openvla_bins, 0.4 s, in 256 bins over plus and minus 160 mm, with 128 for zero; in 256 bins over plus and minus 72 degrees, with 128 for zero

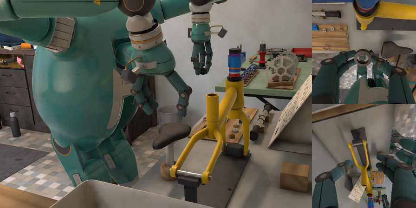R 20 7 678, 24 81 53, -82 -13 56, 58, tips 0 -38 145, 12 37 147, -12 37 147. L 148 -116 1080, 5 95 30, -48 29 -83, 32, tips 0 24 145, 12 -26 146, -12 -25 146. Base. Camera 522, -6 -95 -30

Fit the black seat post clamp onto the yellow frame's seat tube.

128 128 128 128 128 128 116 128 128 128 128 128 128 128 128 128 125 142 47 129 151 135 34 128 128 128 128 128 128 128 128 128 128 128 128
